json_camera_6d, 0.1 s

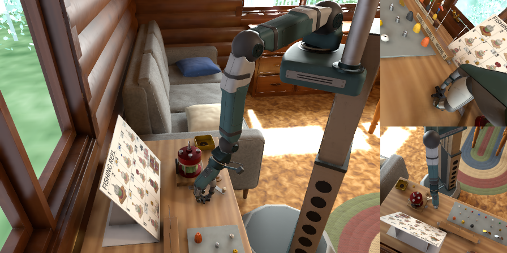R 56 277 1092, 1 84 54, -87 28 -42, 18, tips 15 24 124, 15 70 126, 7 43 74. Base. Camera 839, -1 -84 -54
{"arm": {"position": [0.056, 0.277, 1.092], "rotation": [0.501, 0.460, -0.734, -0.866, 0.278, -0.416], "gripper": 0.018, "thumb": [0.015, 0.024, 0.124], "index": [0.015, 0.070, 0.126], "middle": [0.007, 0.043, 0.074]}, "base": [0.000, 0.000, 0.000]}

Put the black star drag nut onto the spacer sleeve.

{"arm": {"position": [0.056, 0.277, 1.093], "rotation": [0.501, 0.458, -0.734, -0.865, 0.282, -0.415], "gripper": 0.002, "thumb": [0.015, 0.036, 0.124], "index": [0.015, 0.062, 0.125], "middle": [0.007, 0.043, 0.074]}, "base": [0.000, 0.000, 0.000]}
